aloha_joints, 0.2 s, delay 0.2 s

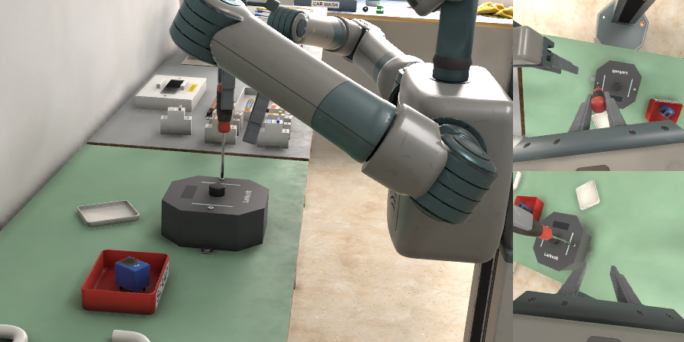R joints 101 80 -79 140 -75 78 57, 417 -294 976, 24 33 -91, 15 -94 -31, 58. L joints 117 -7 -83 84 -64 96 -70, 460 -178 1086, 0 0 -100, -29 96 0, 28. Torso joints 589. Base. Camera 277 1380 1512, 7 -94 -34, -99 -9 5
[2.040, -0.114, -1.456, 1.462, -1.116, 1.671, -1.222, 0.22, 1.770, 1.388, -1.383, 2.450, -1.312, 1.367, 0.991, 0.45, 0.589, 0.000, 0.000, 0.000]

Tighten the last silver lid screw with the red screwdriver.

[1.942, -0.125, -1.332, 1.471, -1.222, 1.783, -2.194, 0.00, 1.771, 1.388, -1.383, 2.450, -1.312, 1.367, 0.991, 0.45, 0.589, 0.000, 0.000, 0.000]
